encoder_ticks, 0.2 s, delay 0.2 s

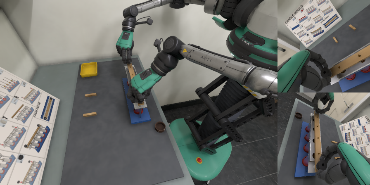R joints 93 60 -94 89 113 -56 -41, 536 -229 159, 0 -1 -100, 47 88 -1, 23, tips 14 28 124, 23 66 125, 6 66 124, -10 40 59, -21 40 54. L joints 98 33 -100 102 56 -73 79, 537 51 162, -1 1 -100, -100 -4 1, 23, tips 16 -28 124, 24 -66 125, 6 -66 125, -9 -40 59, -21 -40 53. Torso joints 311. Base. Camera 619 401 551, -15 -69 -71, -98 21 0
3105,2727,983,3055,3331,1406,1580,23,14,28,124,23,66,125,6,66,124,-10,40,59,-21,40,54,3166,2418,915,3209,2686,1216,2948,23,16,-28,124,24,-66,125,6,-66,125,-9,-40,59,-21,-40,53,311,0,0,2048

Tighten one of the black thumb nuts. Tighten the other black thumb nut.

3175,2784,895,3260,2886,1487,2372,8,17,42,121,23,61,124,6,62,123,-10,42,56,-21,41,51,3160,2505,914,3166,2937,1500,2319,8,16,-41,121,23,-61,124,6,-61,123,-10,-42,56,-21,-41,51,312,0,0,2048
